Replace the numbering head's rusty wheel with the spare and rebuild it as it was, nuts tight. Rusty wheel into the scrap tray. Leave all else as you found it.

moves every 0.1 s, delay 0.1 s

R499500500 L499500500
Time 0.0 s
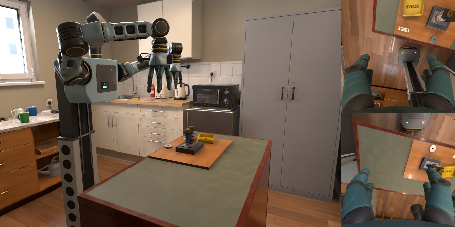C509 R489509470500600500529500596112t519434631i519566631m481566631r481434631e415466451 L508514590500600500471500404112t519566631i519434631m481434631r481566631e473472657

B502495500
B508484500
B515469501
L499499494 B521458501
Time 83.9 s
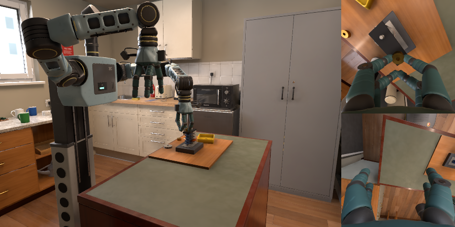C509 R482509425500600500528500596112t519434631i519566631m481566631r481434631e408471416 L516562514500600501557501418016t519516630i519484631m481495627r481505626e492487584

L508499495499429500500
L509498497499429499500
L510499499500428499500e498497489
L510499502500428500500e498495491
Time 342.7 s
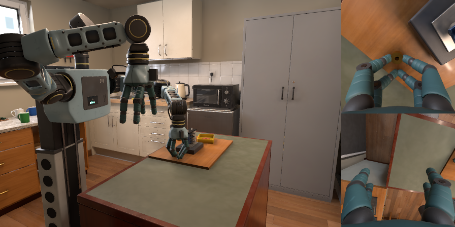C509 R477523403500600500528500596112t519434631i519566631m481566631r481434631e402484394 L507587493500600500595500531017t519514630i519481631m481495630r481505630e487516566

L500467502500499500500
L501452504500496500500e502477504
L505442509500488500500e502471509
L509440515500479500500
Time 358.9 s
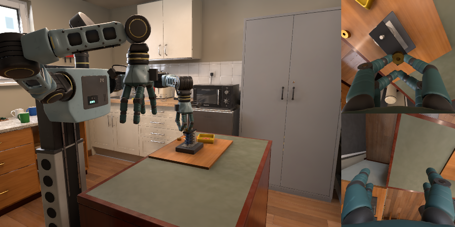C509 R477523403500600500528500596112t519434631i519566631m481566631r481434631e402484394 L516562515500600500529500404017t519516630i519484631m481495626r481505626e486505586

L501499512500571500500
L504499512500571500500
L506499510500572500500
L508499509500572500500
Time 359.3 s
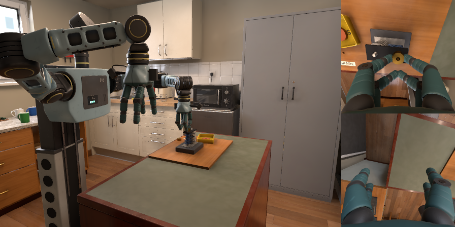C509 R477523403500600500528500596112t519434631i519566631m481566631r481434631e402484394 L516562519500600500449500414017t519516630i519484631m481495626r481505626e485506589

L507499507500559500500
L504499504500537500500
hold
hold
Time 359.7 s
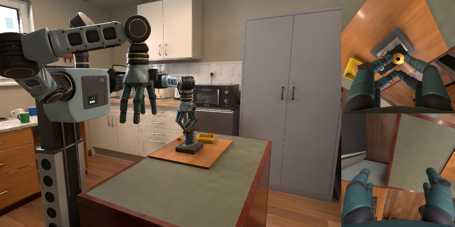C509 R477523403500600500528500596112t519434631i519566631m481566631r481434631e402484394 L519562521500600501405500470017t519516630i519484631m481495626r481505626e485506590

hold
hold
L499498501500499500500t500487495i500520491m500512493r500488493
L498498501500496500500t500501500i500501500m500501500r500501500
L497498500500485500500t500502500i500498500m500498500r500502500e500497499
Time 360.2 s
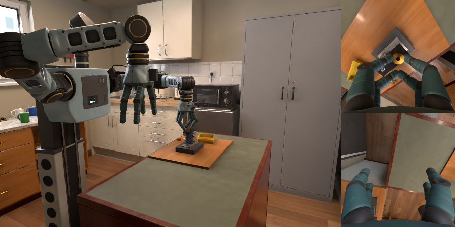C509 R477523403500600500528500596112t519434631i519566631m481566631r481434631e402484394 L519562521500600501404500471017t519516630i519483631m481495626r481505626e485506590

L495498499499472500500t500504500i500496500m500496500r500504500
L493499497499455500500t500505500i500495500m500490502r500509502
L492499495500442500500t499506501i500494500m500488503r500512503
L492500493500433500500t499503500i500497500m500488503r500512503
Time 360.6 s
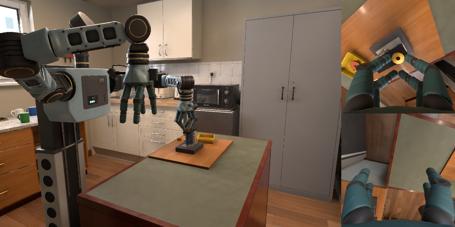C509 R477523403500600500528500596112t519434631i519566631m481566631r481434631e402484394 L518562520500600500416500446025t519520630i519479631m481491627r481509627e485505590

L493500491500430500500m500491503r500509503
Re502500501 L495500490500430500500e503497491
L498499489500430500500m500496501r500503501
L500499490500430500500t500500501
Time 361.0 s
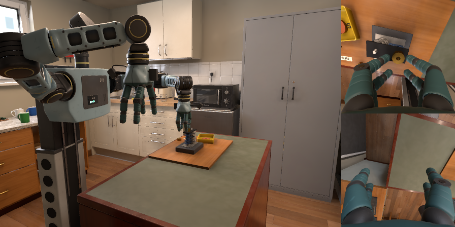C509 R477523403500600500528500596112t519434631i519566631m481566631r481434631e402484394 L515562517500600500489500401031t518523630i519476631m481479631r481521631e485505587

L502499490500429500500r500502500
L504500491500429500500r500501500
L507500493500429500500
L508500494500430500500
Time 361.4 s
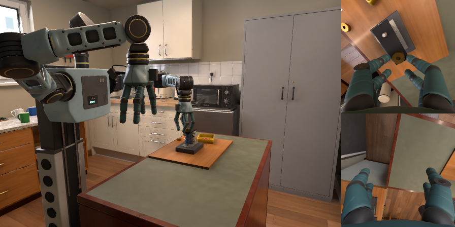C509 R477523403500600500528500596112t519434631i519566631m481566631r481434631e402484394 L516562514499600500557500418031t518523631i519476631m481477631r481523631e486505584

L509499496500430500500
L509499498500430500500
L510499501500430499500e501497494
L510500504500430499500e501495495
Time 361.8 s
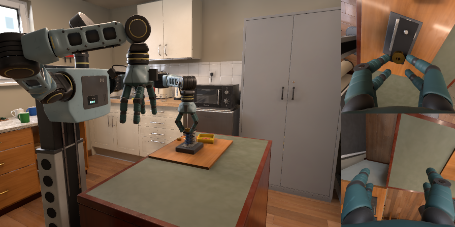C509 R477523403500600500528500596112t519434631i519566631m481566631r481434631e402484394 L519562512499600500599501486031t518523631i519476631m481477631r481523631e487505581

L510500506500430500500e501497496
L509500508500429500500
L507500508500433500500
L504500507500452500500
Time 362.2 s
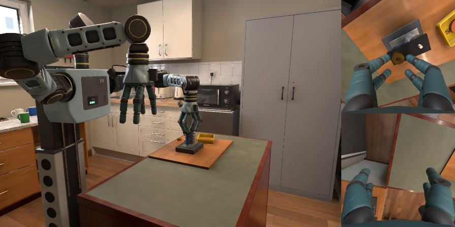C509 R477523403500600500528500596112t519434631i519566631m481566631r481434631e402484394 L523562513500600500577500563031t518523631i519476631m481477631r481523631e487504581

L501500504
hold
hold
hold
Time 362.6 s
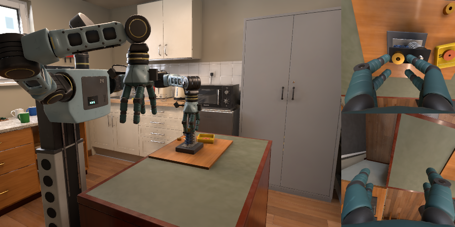C509 R477523403500600500528500596112t519434631i519566631m481566631r481434631e402484394 L524562514500600500545500590031t518523631i519476631m481477631r481523631e487504581

L499500501t500493500i500506500m500506500r500494500
L499500501500501500500t500487500i500512500m500512500r500488500
L499500501500502500500i500512500r500488500
L499500500500504500500t500497499i500504499m500503499r500497499
L498500499500512500500t500489494i500517492m500513493r500487493
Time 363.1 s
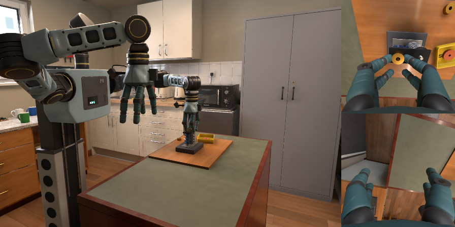C509 R477523403500600500528500596112t519434631i519566631m481566631r481434631e402484394 L524562514500600500545500589019t518517633i519482632m481485631r481515631e487504581

L497500497500522500500t500481489i500530483m500524485r500476485
L495500496500540500500t500476487i500535479m500529482r500472482
L492499495500555499500t500477488i500534480m500521487r500479487
L490499495499566499500t500475487i500536478m500522486r500478486
